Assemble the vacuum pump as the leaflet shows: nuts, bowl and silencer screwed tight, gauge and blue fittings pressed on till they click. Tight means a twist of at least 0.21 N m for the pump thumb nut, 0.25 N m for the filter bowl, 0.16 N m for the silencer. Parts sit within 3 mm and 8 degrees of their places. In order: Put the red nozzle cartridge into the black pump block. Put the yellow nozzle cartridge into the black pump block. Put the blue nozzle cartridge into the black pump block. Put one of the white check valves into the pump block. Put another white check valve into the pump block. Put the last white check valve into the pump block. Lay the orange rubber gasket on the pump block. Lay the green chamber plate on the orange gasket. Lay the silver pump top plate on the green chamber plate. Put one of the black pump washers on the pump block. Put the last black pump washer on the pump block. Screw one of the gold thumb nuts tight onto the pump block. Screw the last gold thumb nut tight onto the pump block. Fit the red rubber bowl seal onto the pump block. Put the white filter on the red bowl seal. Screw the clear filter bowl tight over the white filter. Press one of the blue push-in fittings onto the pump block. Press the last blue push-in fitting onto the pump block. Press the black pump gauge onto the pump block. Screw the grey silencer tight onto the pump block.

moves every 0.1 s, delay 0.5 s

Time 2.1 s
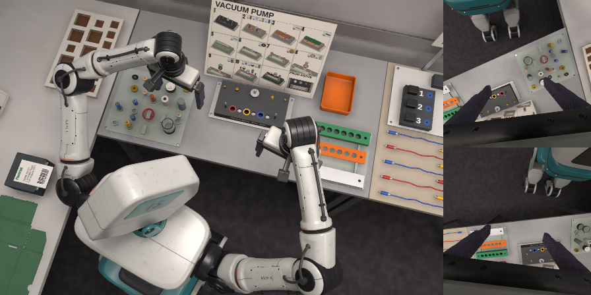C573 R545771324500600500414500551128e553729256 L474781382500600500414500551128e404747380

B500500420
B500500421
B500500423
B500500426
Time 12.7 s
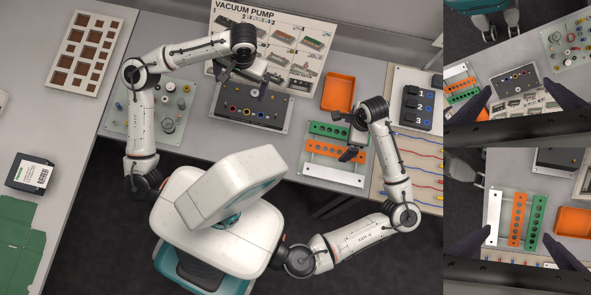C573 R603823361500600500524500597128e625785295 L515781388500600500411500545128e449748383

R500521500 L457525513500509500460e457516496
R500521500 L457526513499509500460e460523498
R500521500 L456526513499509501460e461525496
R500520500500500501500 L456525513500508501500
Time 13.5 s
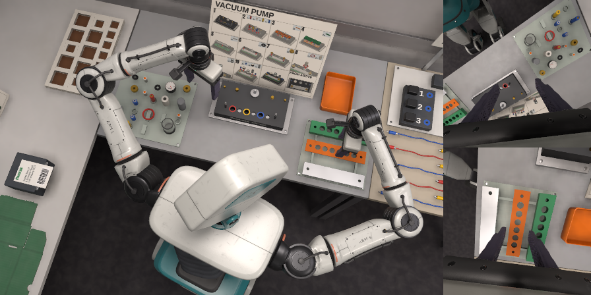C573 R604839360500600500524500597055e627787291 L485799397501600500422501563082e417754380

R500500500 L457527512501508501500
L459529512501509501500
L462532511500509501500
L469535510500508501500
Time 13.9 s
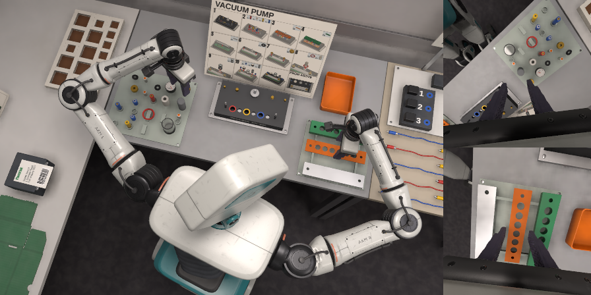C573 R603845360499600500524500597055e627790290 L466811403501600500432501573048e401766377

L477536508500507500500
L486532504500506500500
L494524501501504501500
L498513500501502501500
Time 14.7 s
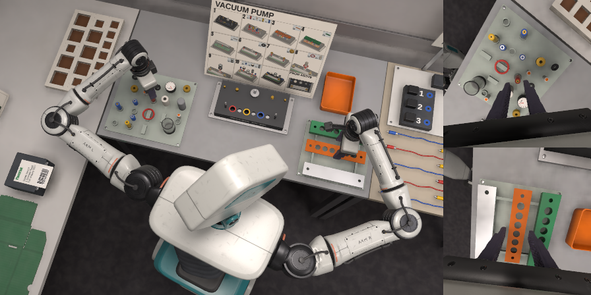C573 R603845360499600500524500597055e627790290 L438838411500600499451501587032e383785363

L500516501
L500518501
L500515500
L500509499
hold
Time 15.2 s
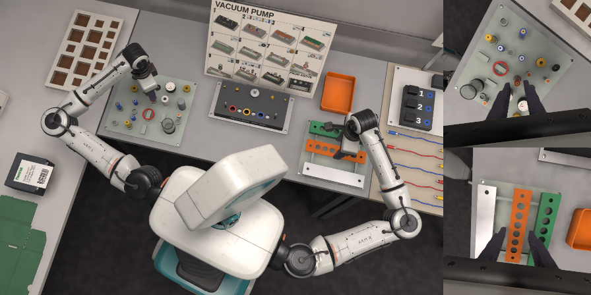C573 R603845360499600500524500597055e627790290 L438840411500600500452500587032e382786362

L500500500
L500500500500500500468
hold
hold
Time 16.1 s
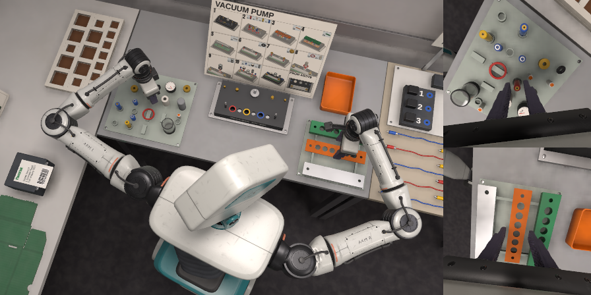C573 R603845360499600500524500597055e627790290 L438848411500600500451500587022e382787362

L501487500500501500500
L503473500500503500500
L511464499500507500500
L521463497500509500500e513484515
L533470495500510500500e517480519
L542479493500511500500e522479522
L547487492499511500500e527479524
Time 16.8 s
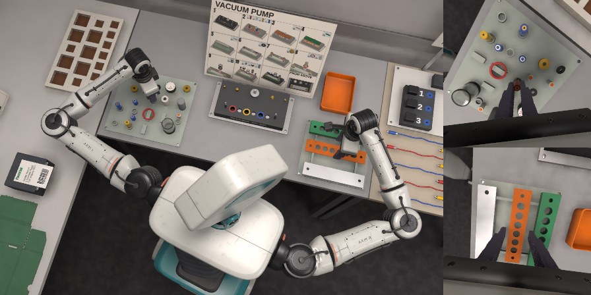C573 R603845360499600500524500597055e627790290 L438846411500600500452500588014e382787362

L548492492499511500500
L548495492500511499500
L549496492500510499500
L549495492500510499500
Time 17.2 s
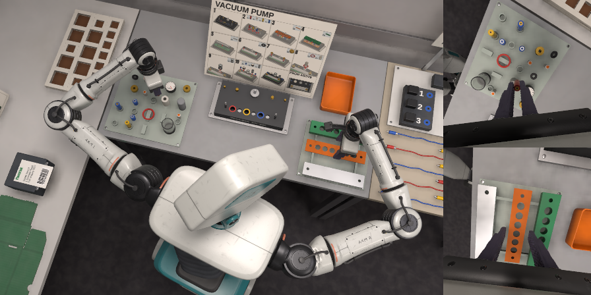C573 R603845360499600500524500597055e627790290 L447831410500600500463500593014e387781368

L549495493500511499500e538484517
L549495493500511499500e539484514
L549496493500511499500
L549498492500511499500
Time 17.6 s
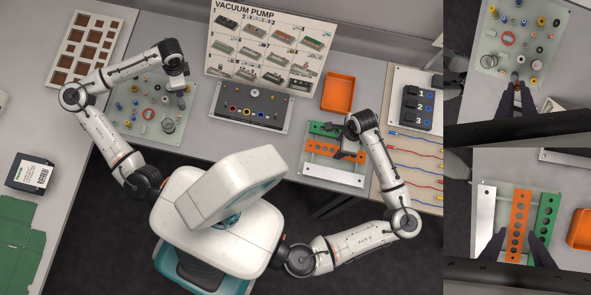C573 R604845360500600500524500597055e627790290 L468827406499600500480500598014e400772378

L546502492500510499500
L535514494501509499500
L523525497501506499500e519505505
L511527499500503499500
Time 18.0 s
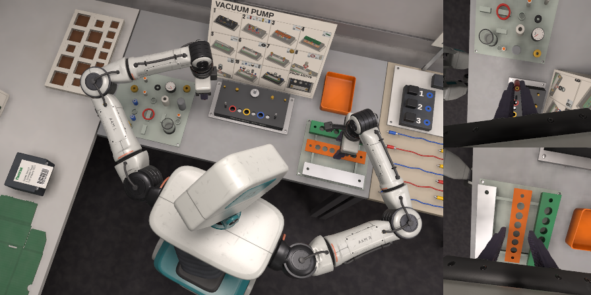C573 R603845360500600500524500597055e627790290 L490824403499600500496500600014e417765386

L503522500
L499513500
hold
hold
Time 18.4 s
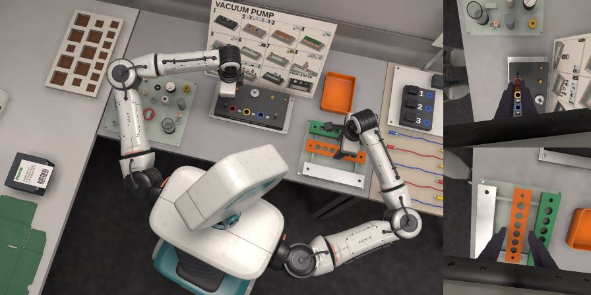C573 R604845360499600500524500597055e627790290 L509826399499600500511500599014e435764391

hold
L500505500
L500510500
L499510500
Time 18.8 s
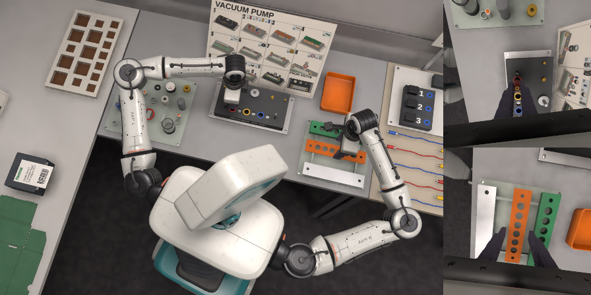C573 R603845360499600500524500597055e627790290 L512836399500600500514500599014e437767392

L499508500
L500509500
L500512500
L500513500
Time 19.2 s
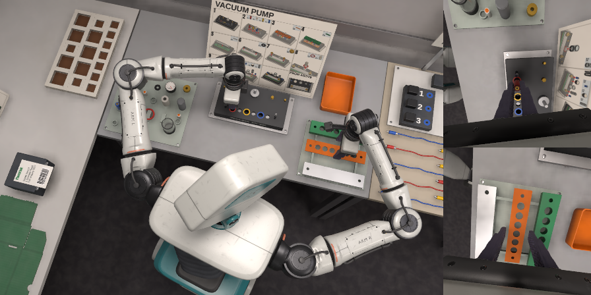C573 R603845360499600500524500597055e627790290 L512837399500600500514500599014e437768392

L500511500
L500506500
hold
hold
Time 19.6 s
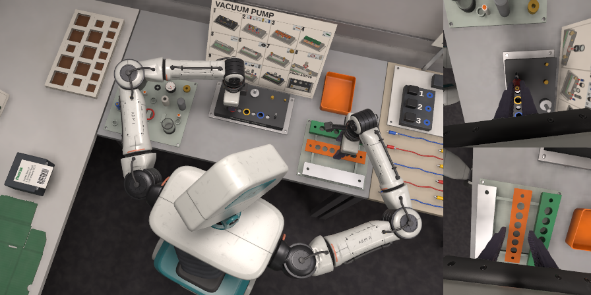C573 R603845360499600500524500597055e627790290 L511842399500600500514500599014e437770393

L500501500500500500510
hold
hold
hold
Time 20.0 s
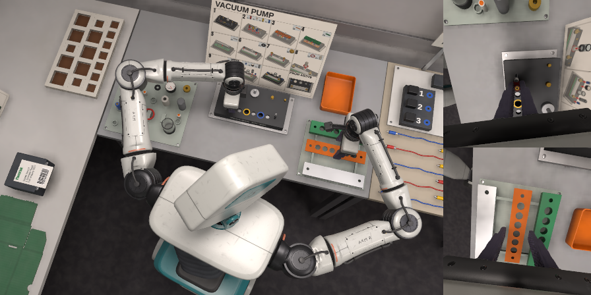C573 R603845360499600500524500597055e627790290 L511845399500600500514500599014e437772393

hold
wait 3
L500486500
L499472500500500500508
L492463499e493482494
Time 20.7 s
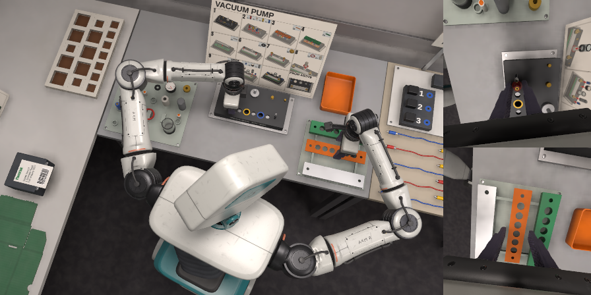C573 R603845360499600500524500597055e627790290 L511846399500600500514500599024e437772393

L482463497e484483492
L467475495e469492491
L455489493e458501489
L450498493e453506486
L449502493
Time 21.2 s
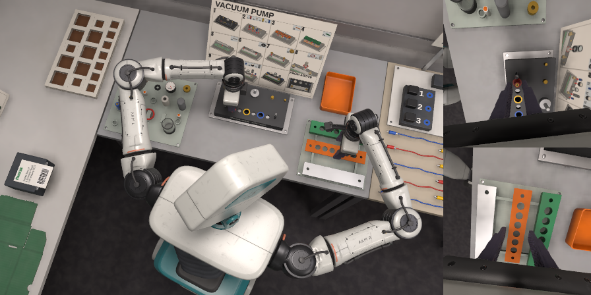C573 R604845360499600500524500597055e627790290 L511838399500600500514500599024e436770393

L449504493
L449505492
L449505492
L449504493
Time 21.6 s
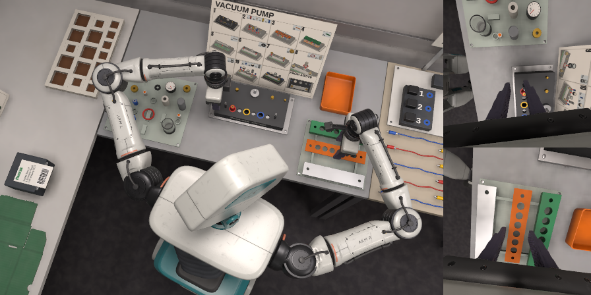C573 R603845360499600500524500597055e627790290 L495828397501600500514499599032e423766388

L449504493
L449504492
L449504492
L449504493
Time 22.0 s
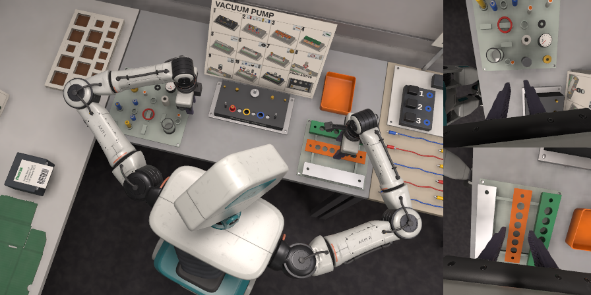C573 R603845360499600500524500597055e627790290 L473830393501600500514500599032e402772380

L449505493
L450506493
L453508494
L458511494e490515464
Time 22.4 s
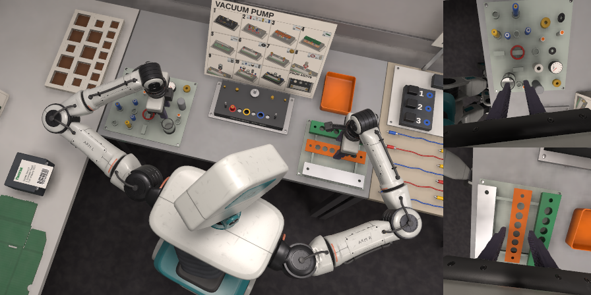C573 R603845360499600500524500597055e627790290 L450832390501600500514500599032e384783365

L470514496e492503469
L482516498e496497480
L492510500e498498490
L498503500
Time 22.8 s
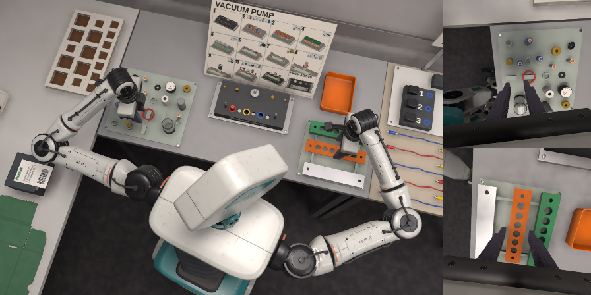C573 R603845360499600500524500597055e627790290 L429834387501600500514500599032e374794346

hold
hold
L500509500e499496496
L500517500e499493494
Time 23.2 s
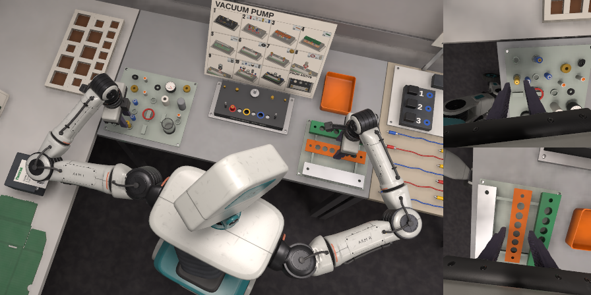C573 R603845360499600500524500597055e627790290 L417840385501600500514500599032e370798333

L500518500e499495494
L500515500
L500509500
hold
hold
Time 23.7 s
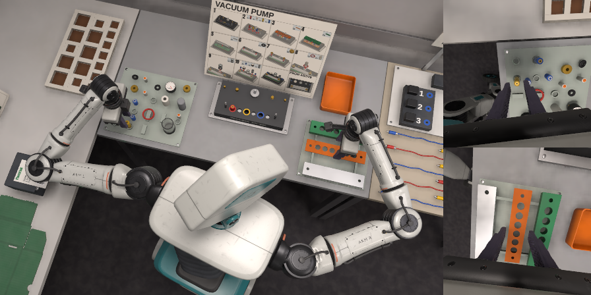C573 R604845360499600500524500597055e627790290 L417842385500600500514500599032e370797331

L500500500500500500468
hold
hold
hold
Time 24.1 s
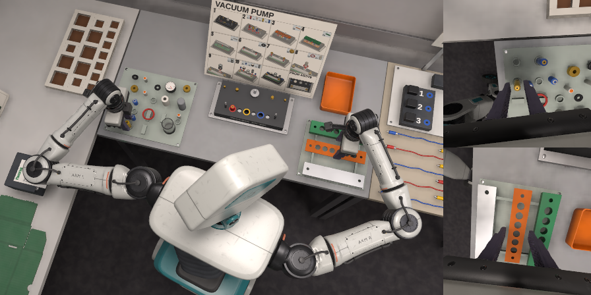C573 R603845360499600500524500597055e627790290 L417848385500600500514500599032e369796329

hold
hold
hold
hold
L501486500
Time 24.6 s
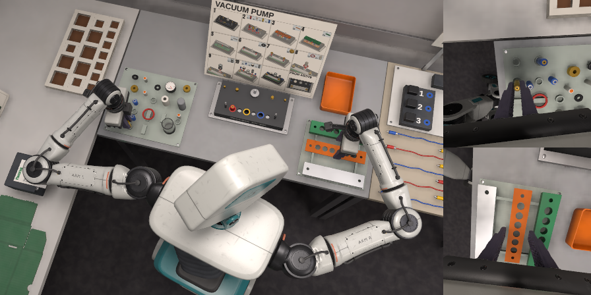C573 R603845360499600500524500597055e627790290 L417848385500600500514500599014e369796329

L505472500e501491510
L518466502e503489523
L533469504e509491540
L544477505
L549486505
L551492505
L553494505
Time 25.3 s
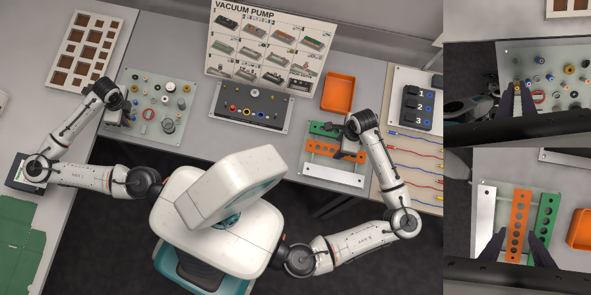C573 R603845360499600500524500597055e627790290 L418842385500600500514500599014e370794331

L553494505
L553495506
L552495506e539487539
L552495505e541484534
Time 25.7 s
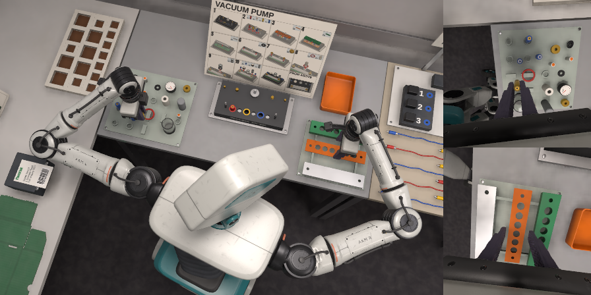C573 R604845360500600500524500597055e627790290 L436831387499600500514500599014e375789351

L552495505
L552495505
L553495506
L552495506
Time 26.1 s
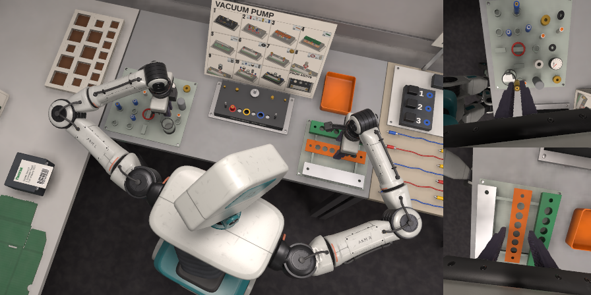C573 R603845360500600500524500597055e627790290 L459829390499600500514500599014e390784372

L552495505
L552495506e550491511
L552497506e550491507
L550500506e547493503
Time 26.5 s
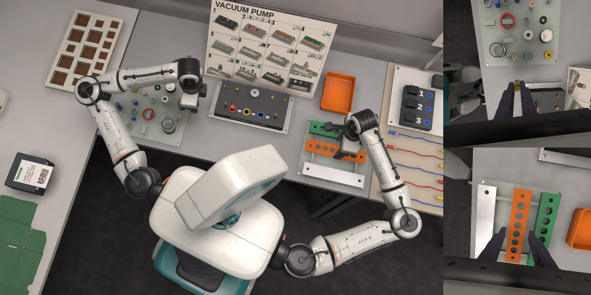C573 R603845360500600500524500597055e627790290 L485826392499600499514501599014e416777389

L541512505
L528523504
L514527503
L504524501
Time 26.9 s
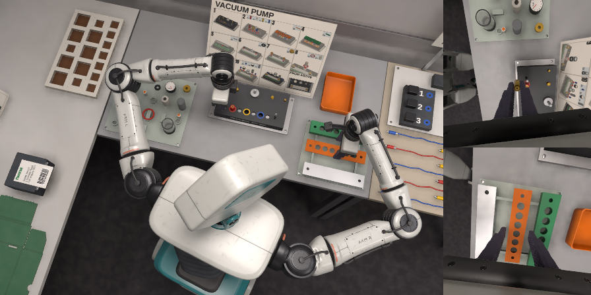C573 R603845360500600500524500597055e627790290 L505824394499600499514501599014e433774393

L499514500
hold
L500500500
hold
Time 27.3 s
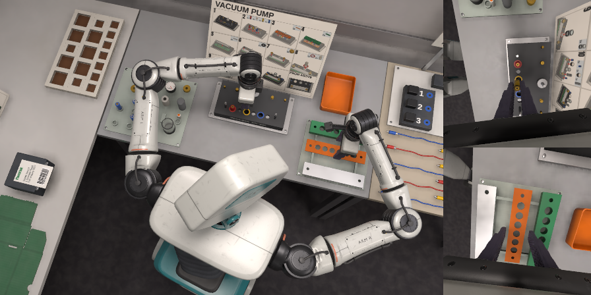C573 R604845360499600500524500597055e627790290 L523829396499600499514501599014e450775394

L500501500
L499506500
L499510500
L500510501
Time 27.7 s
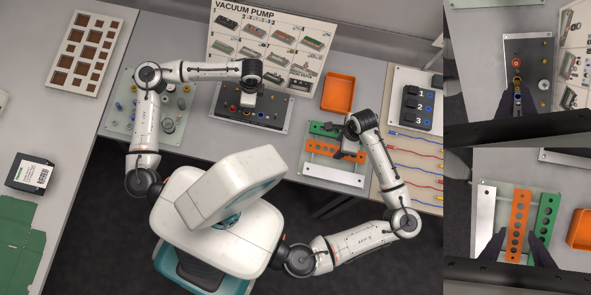C573 R603845360499600500524500597055e627790290 L524836396500600500514500599014e450778395

L500508501
L500509500
L500512500
L500513500
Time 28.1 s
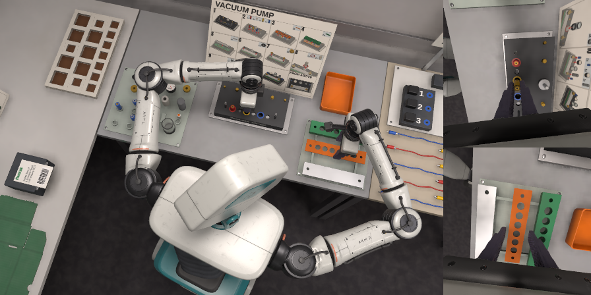C573 R603845360499600500524500597055e627790290 L524837396500600500514500599014e450779395

L500511500
L500506500
hold
hold
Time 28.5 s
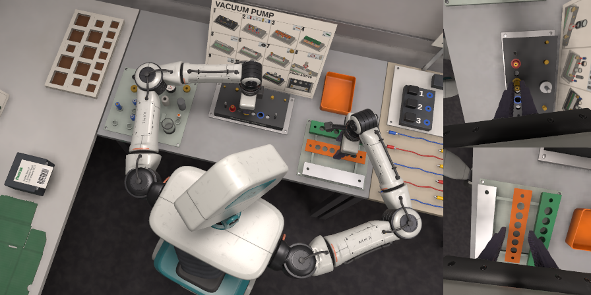C573 R603845360499600500524500597055e627790290 L524841396500600500514500599014e449781395

L500501500500500500510
hold
hold
hold
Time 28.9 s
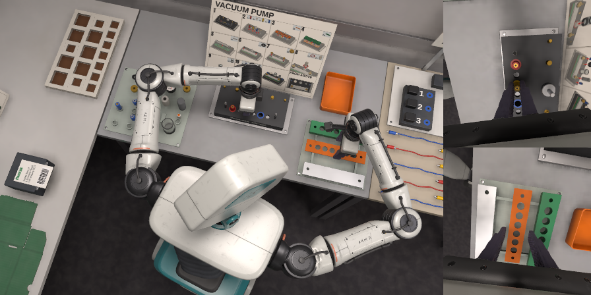C573 R603845360499600500524500597055e627790290 L524845396500600500514500599014e449783395

hold
hold
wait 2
L500486500
L498473500500500500508e500483498
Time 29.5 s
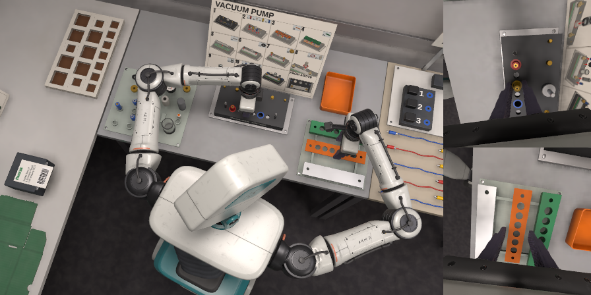C573 R603845360499600500524500597055e627790290 L524846396500600500514500599024e449783395

L488467500
L475469501
L463479502
L455491503
L451498503
L450501503
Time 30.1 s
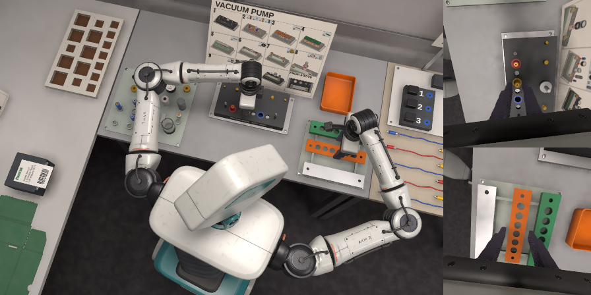C573 R604845360499600500524500597055e627790290 L523838396500600500514500599024e449780395

L449502503e455505487
L450502503e455503483
L450502503
L450502503
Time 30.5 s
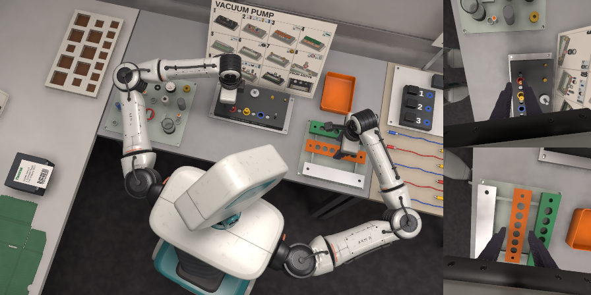C573 R603845360499600500524500597055e627790290 L506830397501600500514500599024e435777394

L450502503
L450502503
L451502503
L450502503
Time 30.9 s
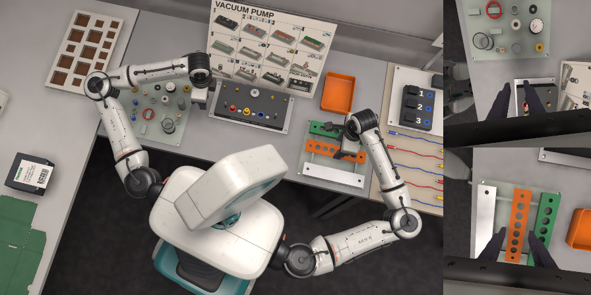C573 R603845360499600500524500597055e627790290 L481831399501600500514500599032e408780385

L450502503
L450502503
L450502503
L450502503
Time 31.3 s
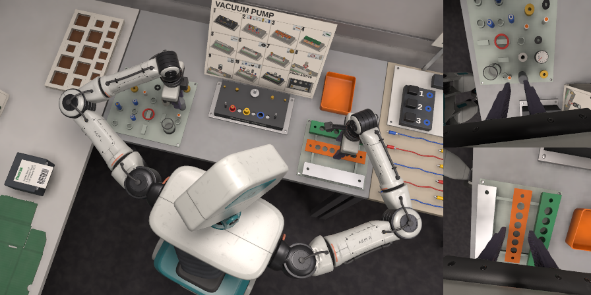C573 R603845360499600500524500597055e627790290 L462832400501600500514500599032e395783376

L451503503
L451503503
Re501500500 L454506503e490508475
L460510502e493507479
